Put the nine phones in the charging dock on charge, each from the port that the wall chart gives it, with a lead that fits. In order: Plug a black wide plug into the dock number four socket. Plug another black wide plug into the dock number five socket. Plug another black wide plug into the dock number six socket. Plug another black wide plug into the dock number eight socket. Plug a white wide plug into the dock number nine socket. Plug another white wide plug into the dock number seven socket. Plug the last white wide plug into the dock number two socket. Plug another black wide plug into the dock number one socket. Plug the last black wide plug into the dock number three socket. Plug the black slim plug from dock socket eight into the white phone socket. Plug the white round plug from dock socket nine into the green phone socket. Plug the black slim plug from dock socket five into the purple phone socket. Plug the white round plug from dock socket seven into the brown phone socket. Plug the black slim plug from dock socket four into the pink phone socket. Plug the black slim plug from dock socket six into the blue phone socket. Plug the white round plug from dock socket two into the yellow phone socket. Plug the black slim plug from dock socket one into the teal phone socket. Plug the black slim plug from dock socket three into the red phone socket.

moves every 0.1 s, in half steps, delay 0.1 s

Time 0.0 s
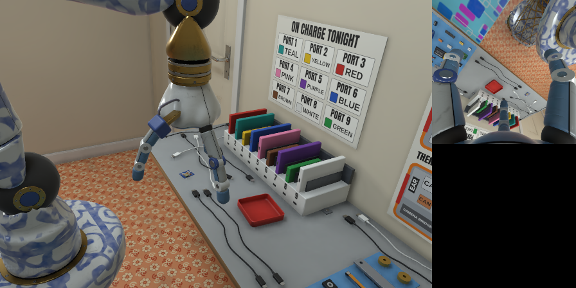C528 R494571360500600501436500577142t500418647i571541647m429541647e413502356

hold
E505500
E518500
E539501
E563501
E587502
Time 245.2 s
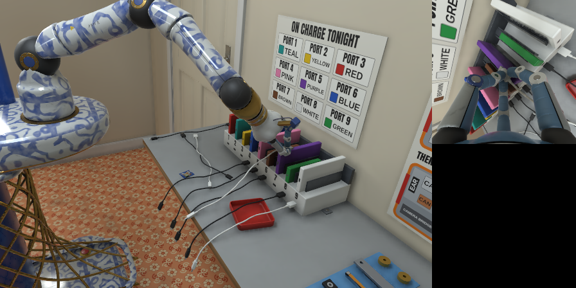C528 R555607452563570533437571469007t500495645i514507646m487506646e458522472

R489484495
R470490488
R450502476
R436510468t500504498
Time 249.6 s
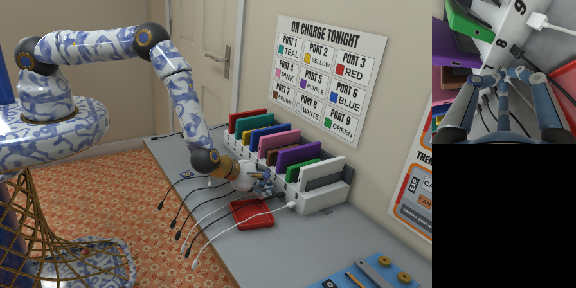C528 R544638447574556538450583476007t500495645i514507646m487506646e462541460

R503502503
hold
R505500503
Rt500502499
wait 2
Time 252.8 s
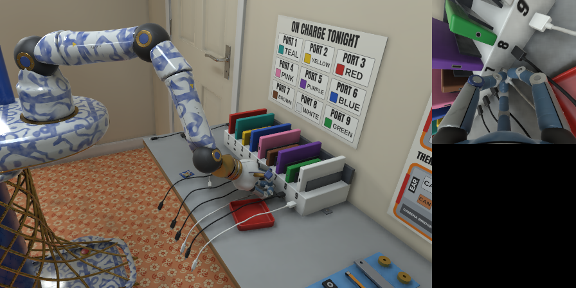C528 R546638447574556539449583477005t500498644i513508646m488507645e462541460

R514500508t500506497
R516500508
R518498509
R518498509i470490480
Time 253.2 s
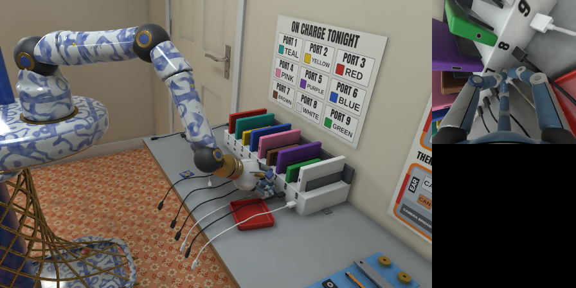C528 R546638447573556539449583477005t500498644i513508646m488508645e462541460

hold
Rt500505497
hold
hold
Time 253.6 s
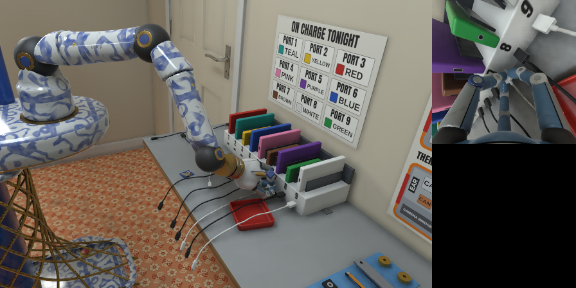C528 R547638448573556539449583477005t500498644i513509646m488508645e463542460

Rm530489479
Rt500504498
R509500505t500512492i461483467m539482465
R505500503t500514491i460482464m541481462
R504500501t500507496i477490486m524489485
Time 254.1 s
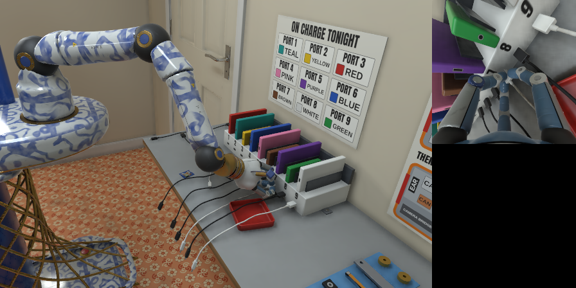C528 R547638448573556539449583477005t500498643i513508645m488508645e462541461

R504500501t500499500i500501500m500501500
Rt500499500i501501500m499502500
Rt500498500i501501500m499502500
Rt500498500i501501500m499501500
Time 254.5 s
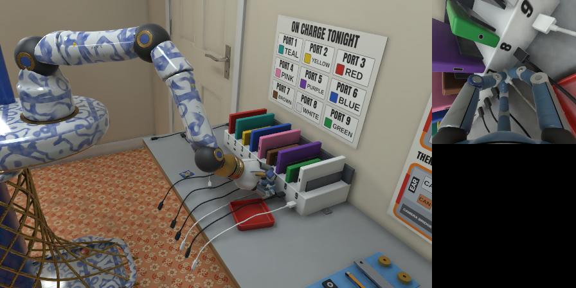C528 R547638448574555539450583477009t500497644i515509646m486508646e462541460

Rt500497500
R498500499m500501500
R496496499
R493490496
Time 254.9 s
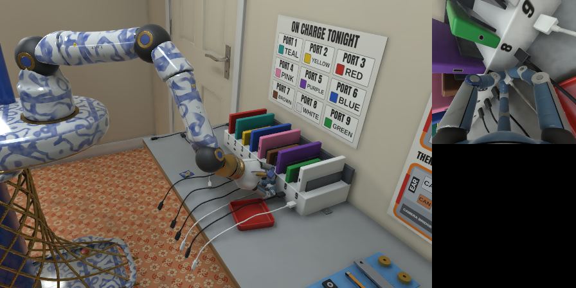C528 R547638448574555539450583477012t500494643i516510646m485509646e463542460

R487486494
R484482492t500499501i501501500m499501500
R484480492
R484480492t500493501m499500500
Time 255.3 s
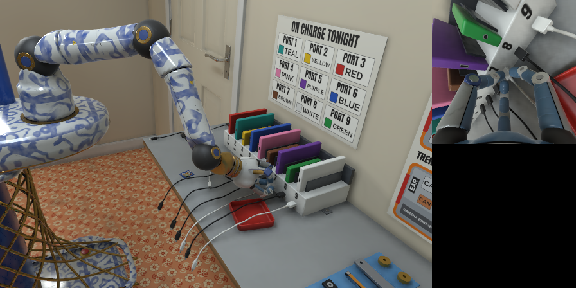C528 R545635447574555539450583477013t500494644i516510646m485510646e462538460

R486484492t500491501i500499500m500499500
R489488493t500492501i499498500m501498500
Rt500495502
Ri499499500
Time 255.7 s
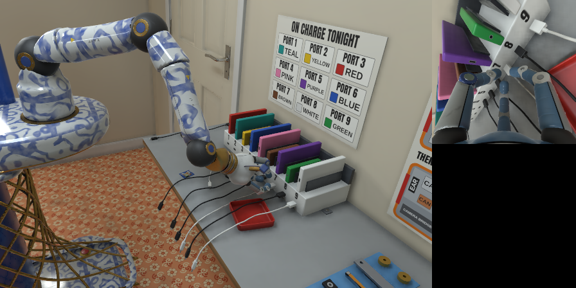C528 R542632445574555539450583477019t500485645i517510646m484510646e461535460

Rm500500501
hold
hold
R489484495
R480466490
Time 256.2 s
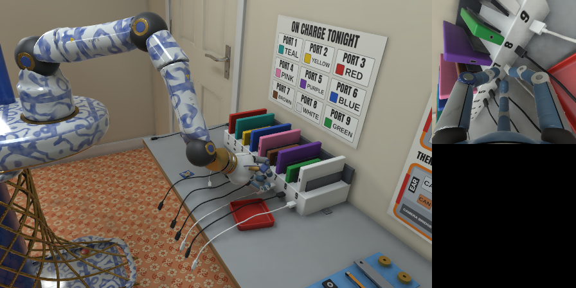C528 R542632445574555539450583477020t500483647i516509646m484509647e461535460

R474450487
R474444487
R484444492
R493452496
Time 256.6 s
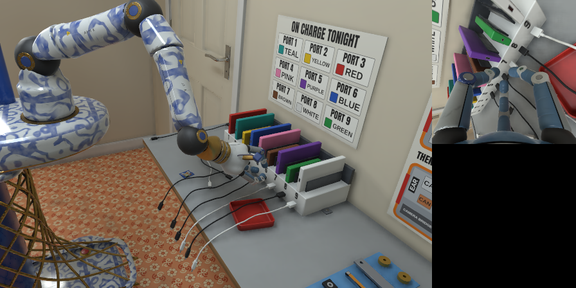C528 R536621442574555538450583477020t500483647i516509646m484509647e458526460

R500472500
hold
hold
hold
R500498500 B499500500
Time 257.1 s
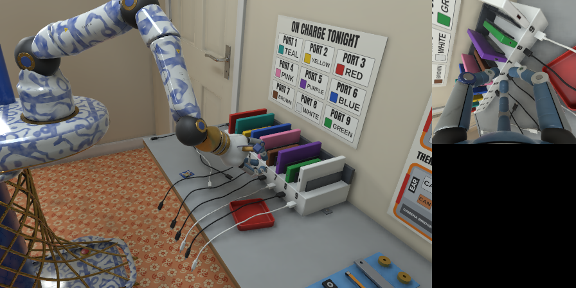C528 R536616442574555539450583477020t500483647i516509646m484509647e456521461

B491499500
B476497500
B461495499
B452495499
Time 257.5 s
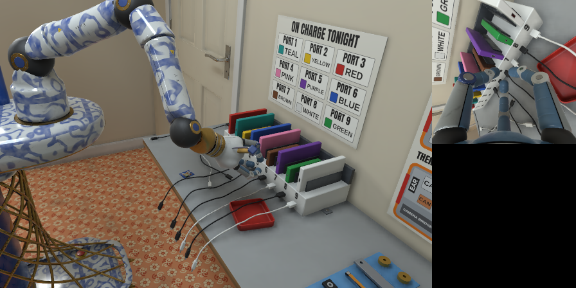C528 R531616439574555539450583477020t500483647i516509646m484509647e452521458

B449494499
B453494499
B464496500
B480498500
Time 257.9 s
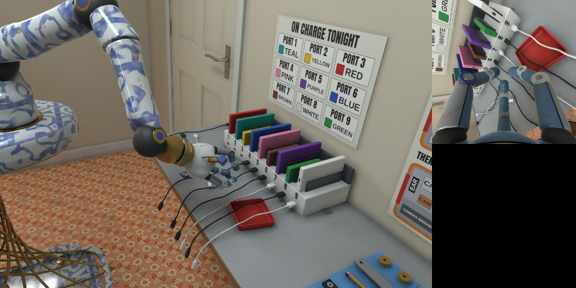C528 R514616426574555539450584477020t500483647i516509646m484509647e435521447

R503502505
hold
hold
hold
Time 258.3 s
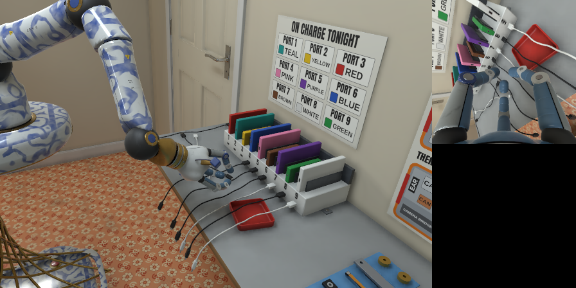C528 R511616425574555539450583477020t500483647i516509646m484509647e431521444

hold
hold
hold
R499500502t500499500
R496500515500494500500t500496500i502501501m498501500
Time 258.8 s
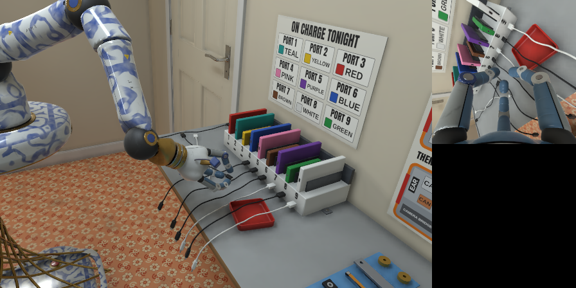C528 R511616425574555539450583477020t500483647i516509646m484509647e431521444

R493502533498486501500
R491504551496478501500i502501500
R487504565496474501500
R485504579495470503500
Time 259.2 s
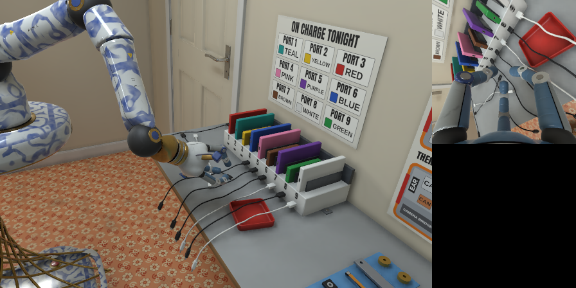C528 R509617433569556546453583470025t500479647i517510647m483510647e431521446

R484506585495466503500
R483506589495462503500
R482506591495462503500
R482506591495464503500
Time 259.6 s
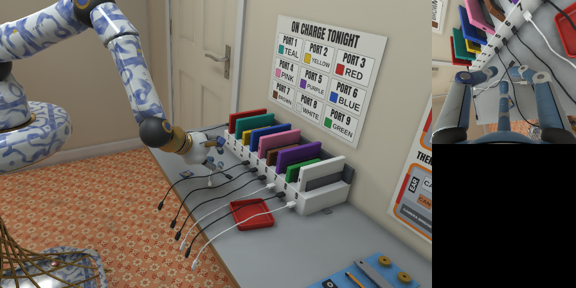C528 R505618452555559559461580456025t500479647i518510646m482510647e432520452

R482506591495464503500
R482506591495462503500
R484506591495462503500
R484506591495464503500
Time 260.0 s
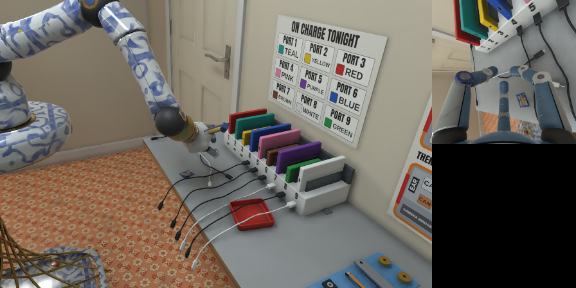C528 R501619471537563569473578443025t500479647i518510646m482510647e432521460

R482506592495464503500
R482506592495464503500
R484506593495464503500
R484506591495464503500
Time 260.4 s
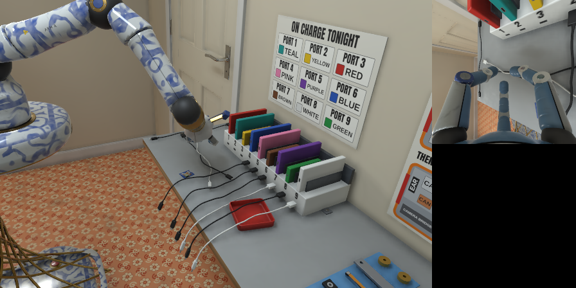C528 R496621491516566573488575435025t500479647i518510646m482510647e432523468

R482506591495464503500
R482506591496464501500
R484508591496464501500
R484514583497470503500
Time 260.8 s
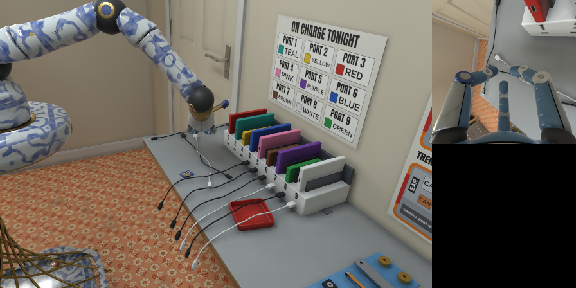C528 R492623510496569573505573431025t500479647i518510646m482510647e432528477

R488522569498478501500
R491530549498488499500
R494534530
R496524514
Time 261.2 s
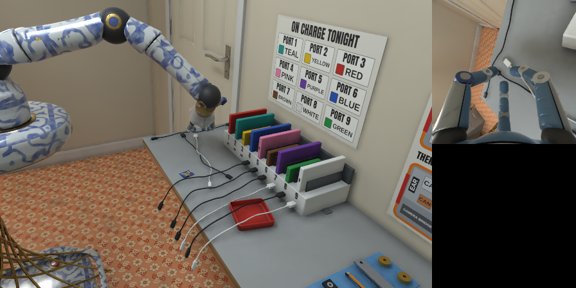C528 R489628523485570570514571431025t500479647i518510646m482510647e433535484

hold
R501500498500500500500
hold
hold
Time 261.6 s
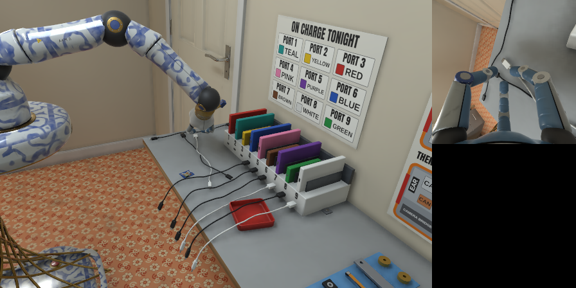C528 R489630524485570570514571431025t500479647i518510646m482510647e433537485

hold
R498506508
R495512517
R492520529500502500500
R491524533502504501500
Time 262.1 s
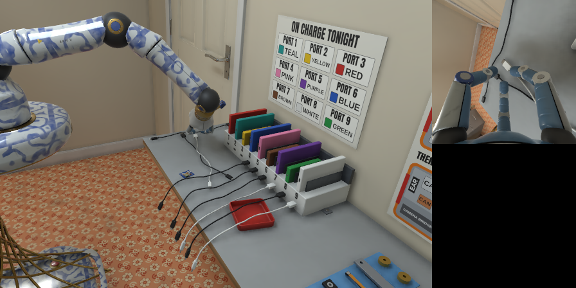C528 R488632527485570570514571431025t500479647i518510646m482510647e433538485

R491526533502504501500
R493524527
R493522517500502500500
R498520508
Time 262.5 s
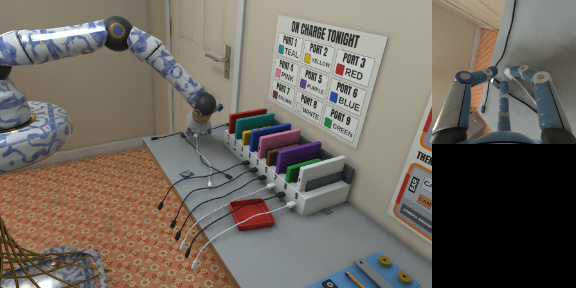C528 R487637533486570570512572431025t500479647i518510646m482510647e433541488

R499518502
R500516500
R500510500
hold
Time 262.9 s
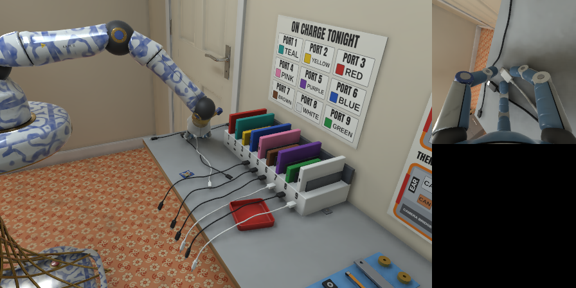C528 R487641534486569571511572431025t500479647i518510646m483509647e433544489

Rm499502500
Ri500502501
Rt500503500i498500501m503500500
Rt500505500i496499501m504499501
Rt500505500i496499500m504499500
Rt500505500i495498500m505498500
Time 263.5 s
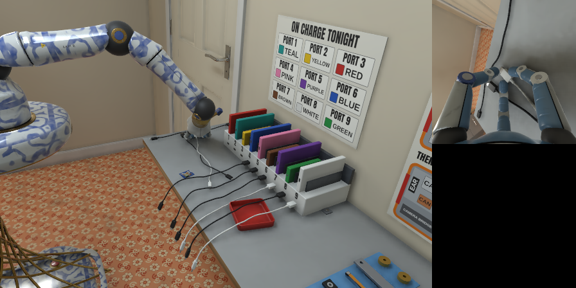C528 R487641534486569571511572431019t500483647i515508647m485508647e433544489

Rt500505500i499501500m501501500
Rt500505500
Rt500505500
Rt500505500
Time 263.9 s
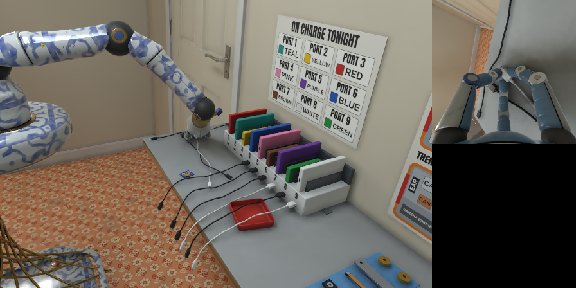C528 R487641534486569571512572431014t500489647i515507647m485507647e433545489

Rt500505500
Ri499500500m502500500
Rt500502498i494498498m506498498
Rt500504496i490496495m510495495
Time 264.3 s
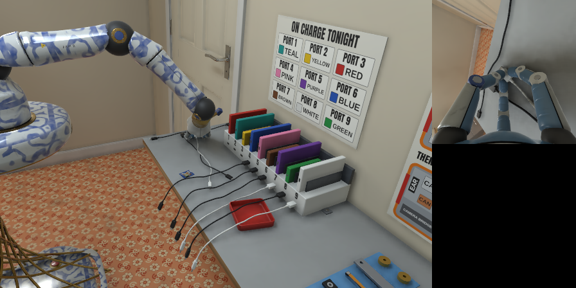C528 R486641534486569571512572431010t500494647i515507647m485507647e433545489

Rt500504497i490495495
hold
hold
Ri491498496
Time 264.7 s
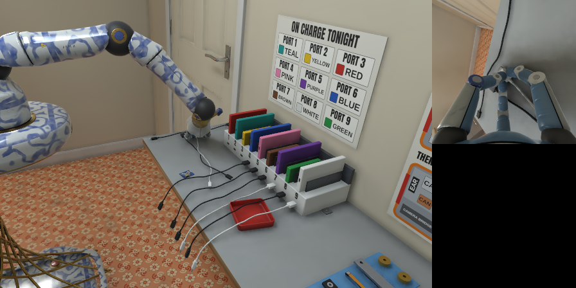C528 R487641534486570571511572431005t500497644i514505646m486505646e433545489

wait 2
R500500500
R500502500
hold
R500502500i490499496
R500504500
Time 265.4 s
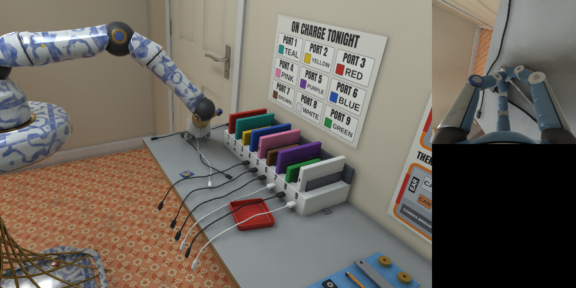C528 R487641534486570571511572431005t500497644i514505646m486505646e433545489

hold
Rm510498496
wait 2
R498496499
R498490499
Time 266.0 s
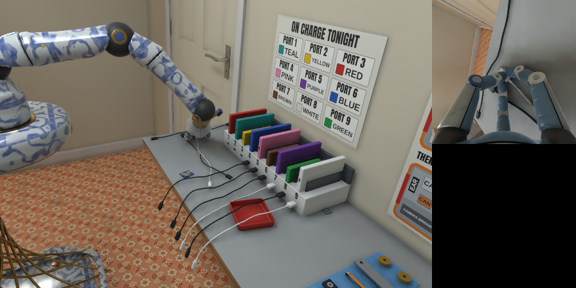C528 R487642534486569571512572432005t500497644i514505646m486504646e433545489

R500482500
R500476500
R500470500
R500468500
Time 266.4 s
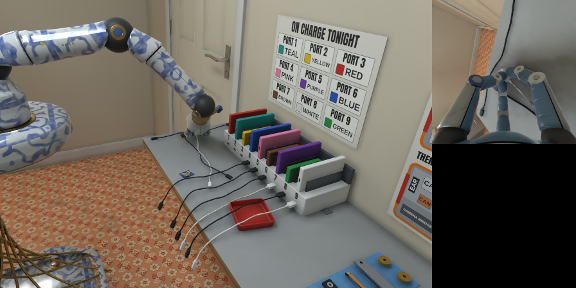C528 R486638534487570571512572431005t500497644i513505646m486505646e433542489

R500466500
R500470500m510499496
R500480500
hold
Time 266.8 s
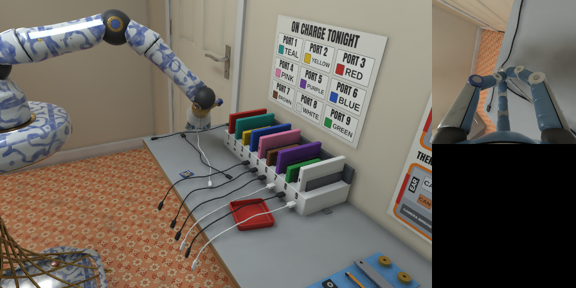C528 R487631534487569571512572431005t500497644i513505646m486505646e432537489

hold
hold
R499490512
R495480526
R492472537500498500500
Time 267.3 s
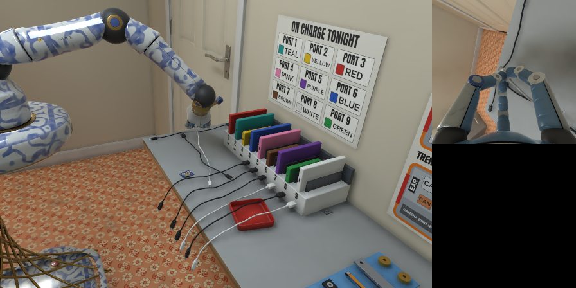C528 R486630535486569571512572431005t500497644i513505646m486505646e431536489

R494466540
R495454534500498500500
R495442526
R495432519500498500500
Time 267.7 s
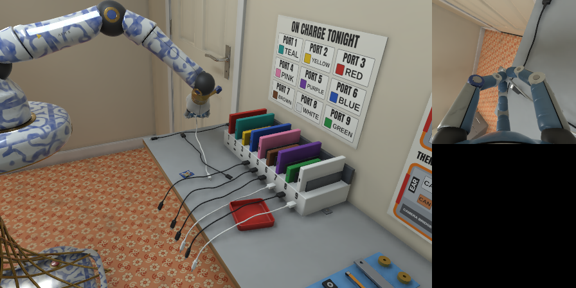C528 R485621543485570570512572431005t500497644i513505646m486505646e428532493

R498424516
R500416508500498500500
R499412502
R502408486500498500500
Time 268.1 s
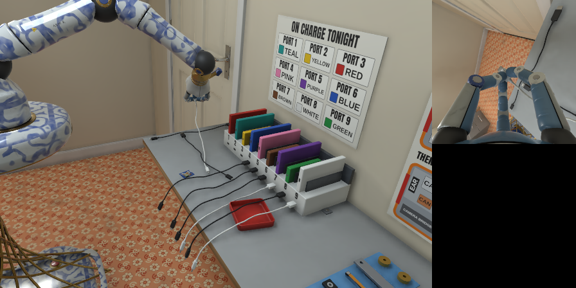C528 R484605545485570570513572432005t500497644i513505646m486505646e424523494

R504408468
R507408450e485460478
R509410440
R511412435
